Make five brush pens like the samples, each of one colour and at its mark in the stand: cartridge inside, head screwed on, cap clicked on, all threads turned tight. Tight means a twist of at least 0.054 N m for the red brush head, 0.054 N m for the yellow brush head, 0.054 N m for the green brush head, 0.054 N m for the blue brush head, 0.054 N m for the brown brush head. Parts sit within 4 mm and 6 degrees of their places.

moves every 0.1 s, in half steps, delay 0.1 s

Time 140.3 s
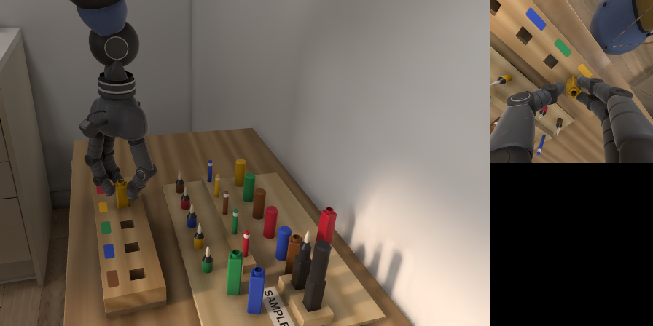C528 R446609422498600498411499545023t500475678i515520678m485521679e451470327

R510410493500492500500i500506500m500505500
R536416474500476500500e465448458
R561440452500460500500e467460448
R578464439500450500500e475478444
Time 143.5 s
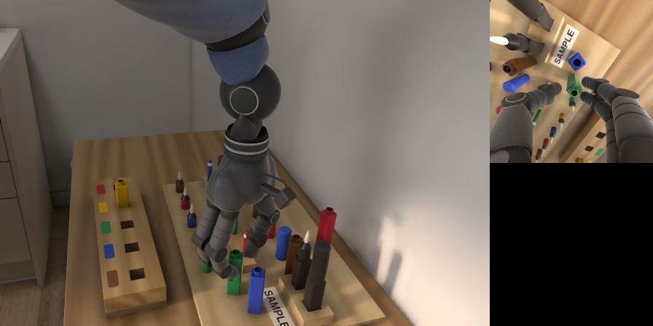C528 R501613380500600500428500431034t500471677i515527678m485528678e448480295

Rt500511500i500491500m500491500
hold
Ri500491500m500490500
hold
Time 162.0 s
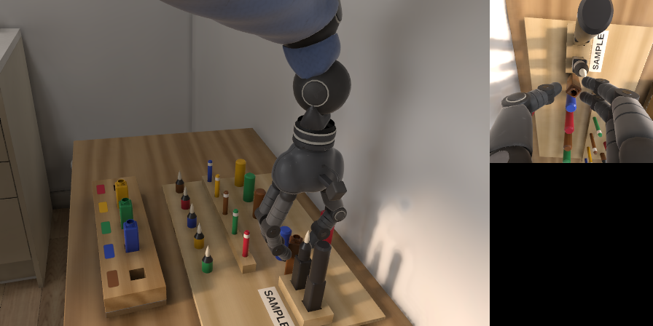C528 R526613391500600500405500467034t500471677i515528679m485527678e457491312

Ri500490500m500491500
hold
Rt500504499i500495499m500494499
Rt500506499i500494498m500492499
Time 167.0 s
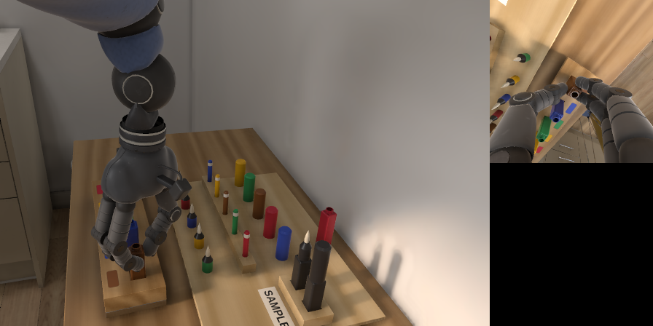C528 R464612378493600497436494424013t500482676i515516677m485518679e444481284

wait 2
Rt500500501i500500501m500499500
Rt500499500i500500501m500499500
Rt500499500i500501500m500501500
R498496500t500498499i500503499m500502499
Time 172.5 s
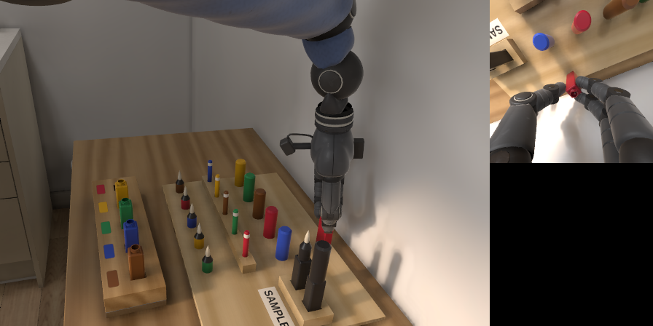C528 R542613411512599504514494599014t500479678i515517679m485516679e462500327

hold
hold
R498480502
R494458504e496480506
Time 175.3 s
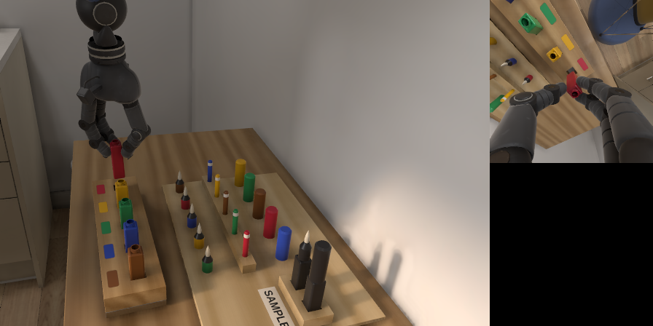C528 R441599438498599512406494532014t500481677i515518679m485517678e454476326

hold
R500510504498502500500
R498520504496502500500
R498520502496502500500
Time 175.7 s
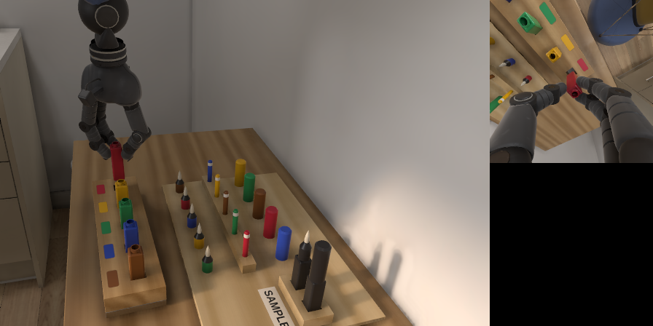C528 R441601438498599511406494533014t500481677i515518679m485517678e455477328

R498514502496502500500
R498506502
hold
hold
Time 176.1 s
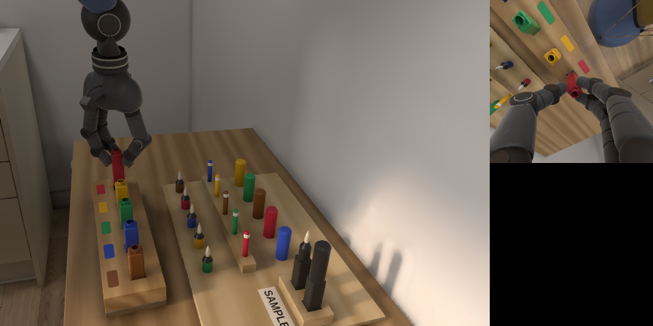C528 R441603438498600509406495533014t500481677i515518679m485517678e455478329

R498502502
R498506502
R498510502
R498512502
R498522502
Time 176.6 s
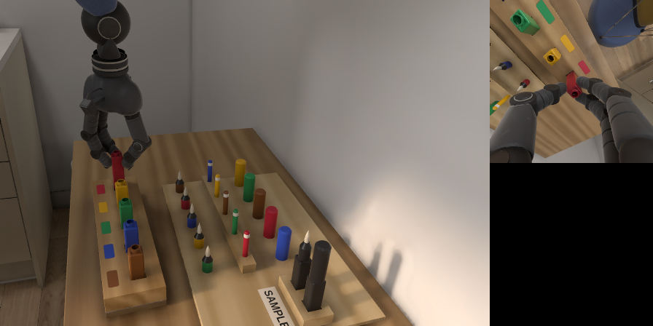C528 R441605438498600509406495533014t500481677i515518679m485517678e456479330

R498532502e507518508
R498528500e505516508
R498518502
hold
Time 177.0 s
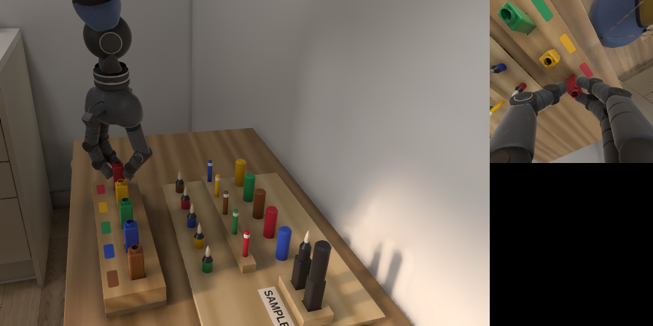C528 R441611438498600509406495533014t500481677i515518679m485517678e457482331

hold
Rt500502499i500498499m500500501
R498500502t500503499
hold
Rt500502500i500498500m500499500
Rt500499500i500499500m500499499
Rt500498500i500501500m500501499
Rt500497500i500503500m500503499
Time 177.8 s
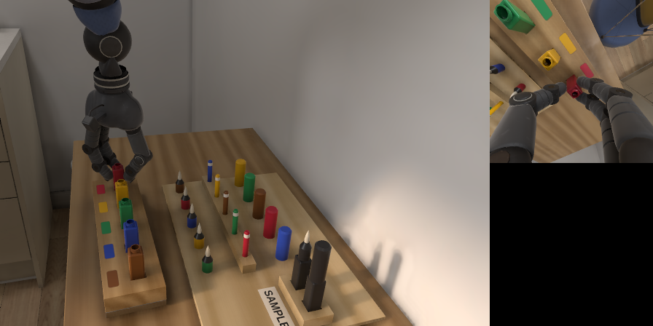C528 R441612438498600509406495533017t500479677i515519679m485518679e458483331

Rt500496500i500504500m500505500
Rt500493500i500508500m500509500
Rt500495499i500506499m500506500
hold
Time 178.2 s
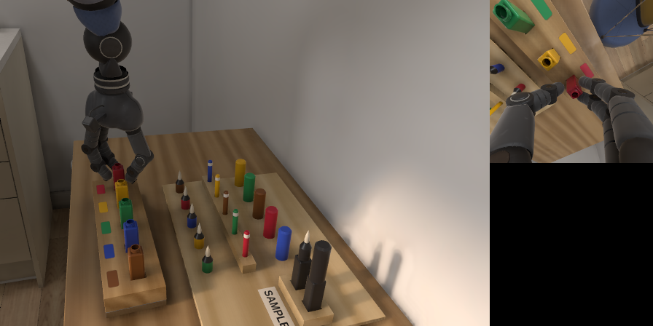C528 R441612438498600509406495533029t500473677i515525679m485524678e458483331

Ri500501500
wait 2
R498496502
R498480502
R498460502
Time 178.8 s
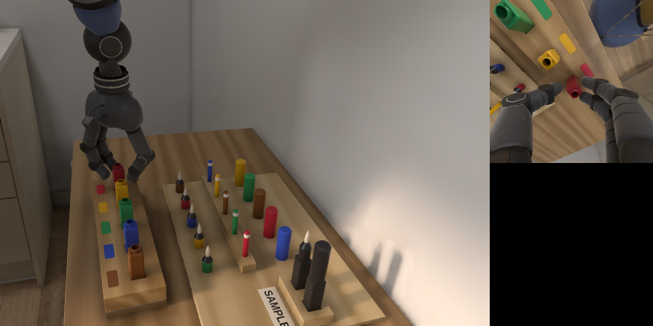C528 R441611438498600509406495533032t500472677i515527678m485526678e457482331

R500430504
R508410506498500500500e475446488
R545430523496500500500e481456513
R582462541494500500500e493480542
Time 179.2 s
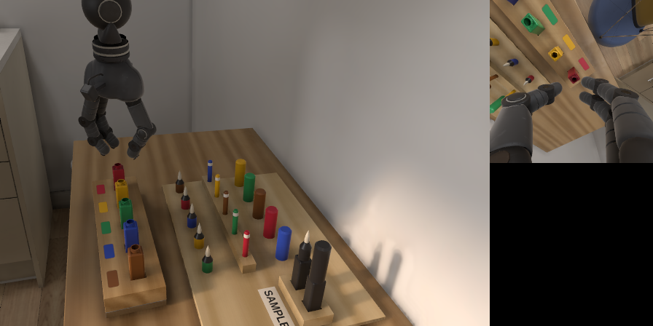C528 R443596439498600509406495533032t500472676i515527678m485526678e454475329

R601492548492500500500e504500560
R605506551492500498500e506508568
R601516548494500498500e508516573
R593522546494500496500e508522573
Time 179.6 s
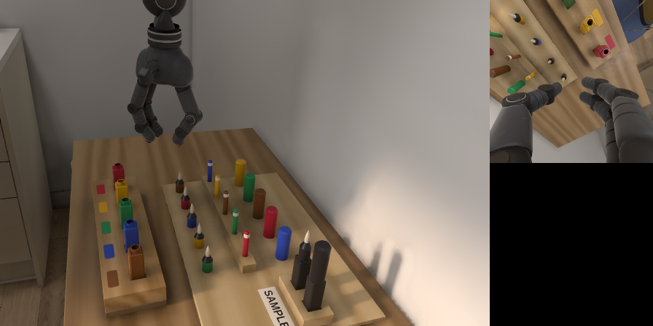C528 R468596451497600503406497533032t500472676i515527678m485526678e453473345

R582530539e508526569
R568536532496500496500e508530559
R549534521
R529530514498498496500
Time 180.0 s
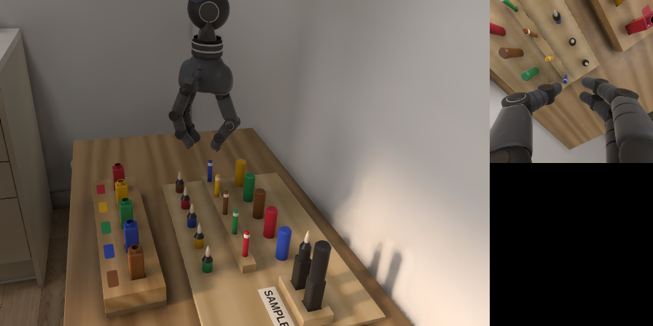C528 R483603458498600500406498533032t500472676i515527678m485526678e455478358

R512520507
R502510504
hold
hold
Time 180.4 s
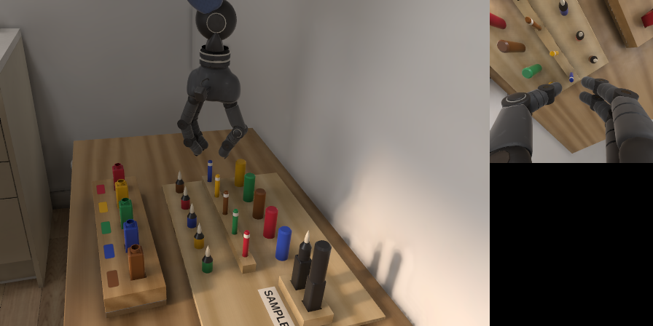C528 R485606458500600500405500533032t500472676i515527678m485526678e455480360

hold
R498510502
R498522502
R498530502
R498528502
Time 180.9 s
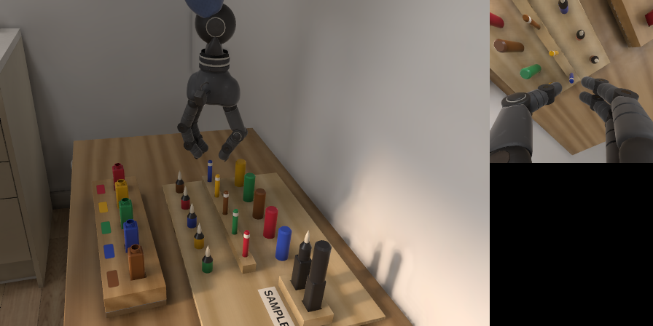C528 R485609459500600500405500533032t500472676i515527678m485526678e457483360

R498520502
R498510502
R498504502
hold
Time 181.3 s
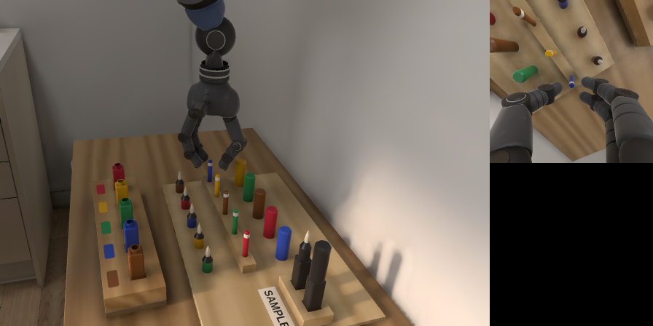C528 R485614459500600500405500533032t500472676i515527678m485526678e457486361

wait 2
Rt500510501i500493501
hold
Rt500511501i500492501
Rt500510499i500490499
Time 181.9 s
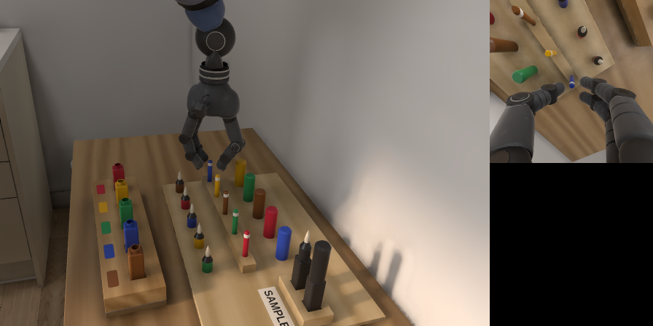C528 R485614459500600500405500533021t500480677i515521679m485526678e457486361

Rt500507499i500490499
hold
Ri500496499
Ri500495498
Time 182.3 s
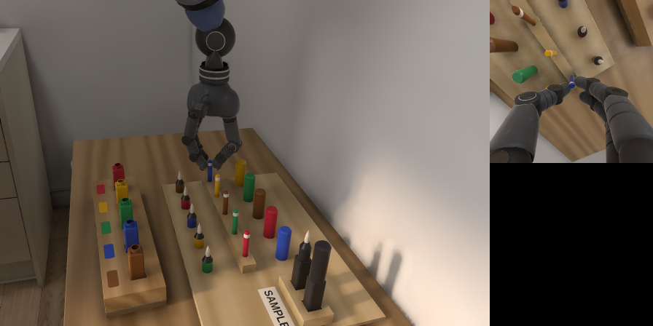C528 R485614459500600500405500533010t500487677i515513679m485526678e457486361

Rt500503499i500493497
Ri500492497
Rt500504499i500491497
Rt500505498i500491496
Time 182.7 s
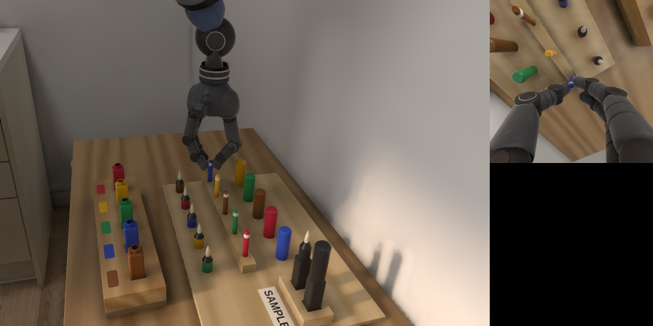C528 R485614459500600500405500533009t500487677i515511678m485526678e457486361

R498494500t500506498
R498478500
R496458498
R489430485e485456483
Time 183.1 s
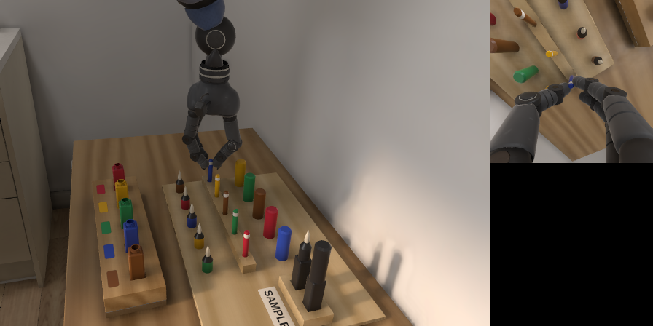C528 R485612458500600500405500533008t500488677i515511678m485526678e457485360

R482410465e480440463
R468416436e482446431
R459436411e484458409
R454452399e484466397
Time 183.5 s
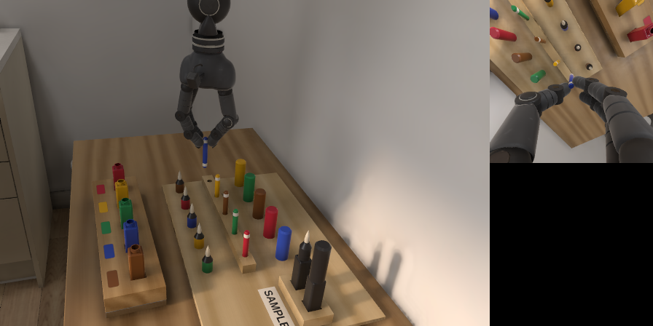C528 R481594448501600500405501533008t500488677i515511678m485526678e452470344

R452460395e482472395
R450468395e478478394
R450472395e474482394
R451478393e472488394
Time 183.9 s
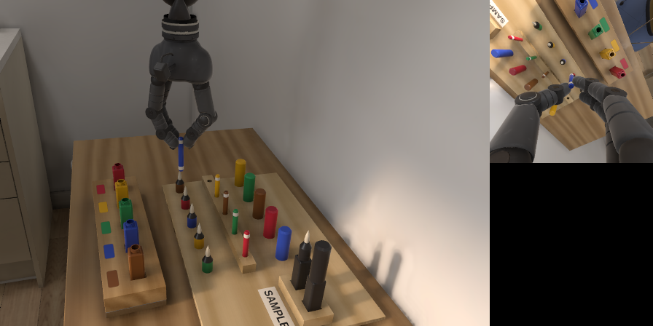C528 R471586424501600501405501533008t500488677i515511678m485526678e447464319

R450484395e470494396
R454496403e472502404
R461504417e477508422
R472512442e487512447
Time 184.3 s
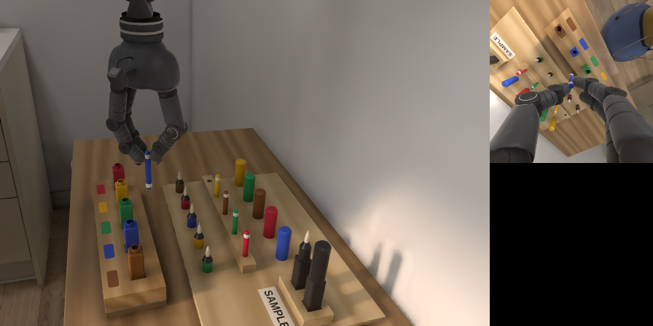C528 R461584402501600501405501533008t500488677i515511678m485526678e440463298

R480516465e496514468
R489514483498500502500e501512484
R494510494
R498504500498500502500
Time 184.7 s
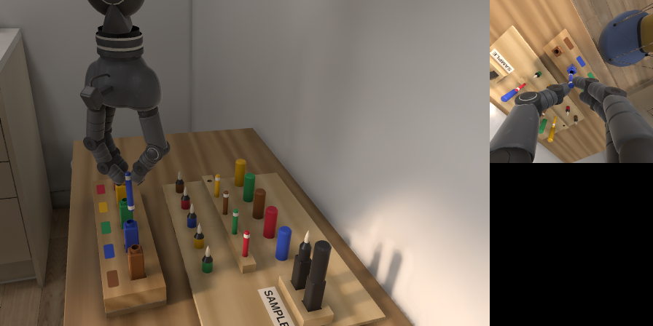C528 R458587395500600500405500533008t500488677i515510678m485526678e440464293

hold
hold
hold
R496504502
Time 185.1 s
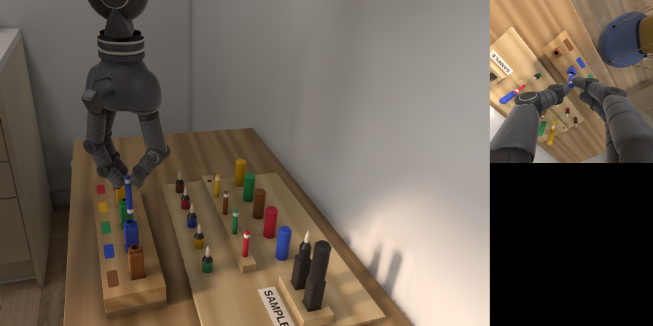C528 R458588394499600499405500533008t500488677i515510678m485526678e440465294

R496512502502500500500
R498514502502498502500
R498510502
hold
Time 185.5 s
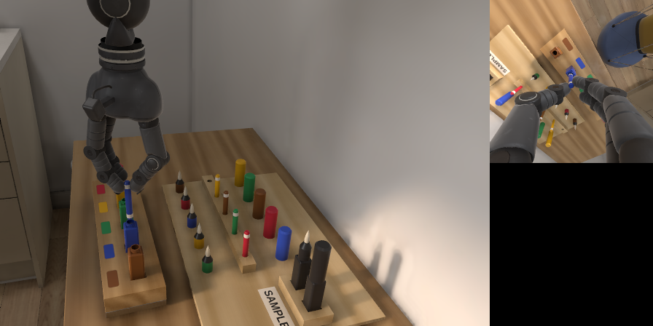C528 R458591394498600500405498532008t500488677i515510678m485526678e441467293

hold
hold
hold
R500500502
R500502502
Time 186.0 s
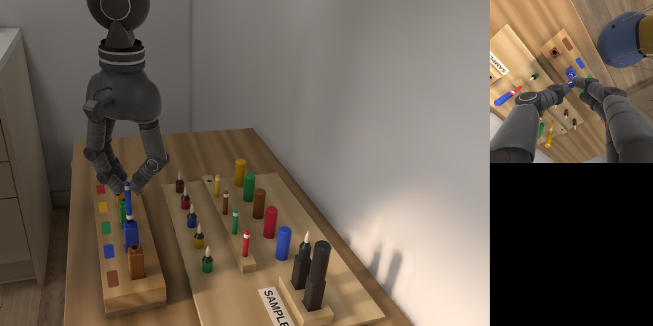C528 R458591394498600500405498532008t500488677i515510678m485526678e441467293

R498508502
R496514502
R498528502
R498540502
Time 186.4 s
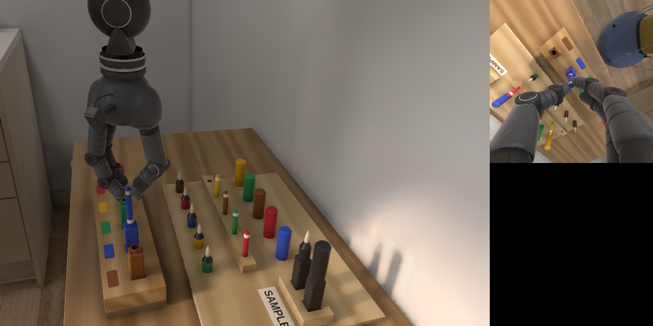C528 R458594394498600500405498532008t500488677i515510678m485526678e442469293

R498544502e516528503
R498544502e514526501
R496532502e512524499
R498518502e508516498
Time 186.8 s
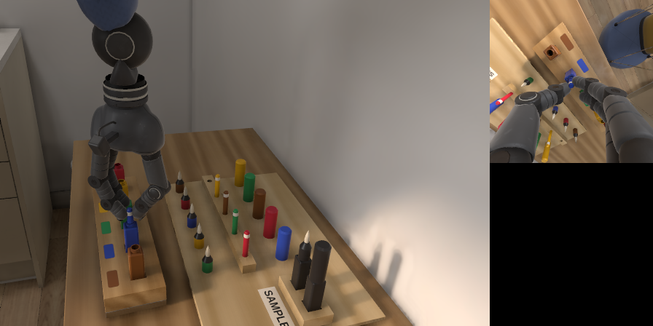C528 R458604394498600500405498532008t500488677i515510678m485526678e446475295

R498506502
hold
Rt500501500i500500501
Rt500501499
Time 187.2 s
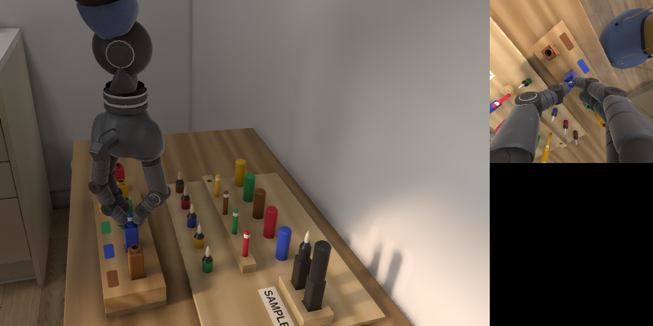C528 R458605394498600500405498532008t500487677i515510678m485526678e446476295

hold
Rt500501499i500499499
Rt500499500i500500499m500501500
Rt500498500i500501499m500503500
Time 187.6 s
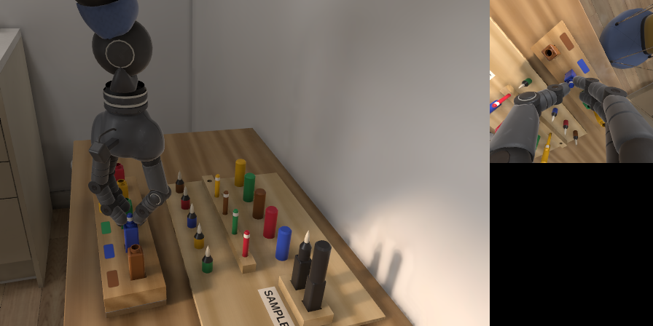C528 R458605394498600500405498532010t500486677i515512678m485526678e446476295

Rt500497500i500503499m500504500
Rt500496500i500504500m500505500
Rt500491500i500510500m500504500
Rm500501500
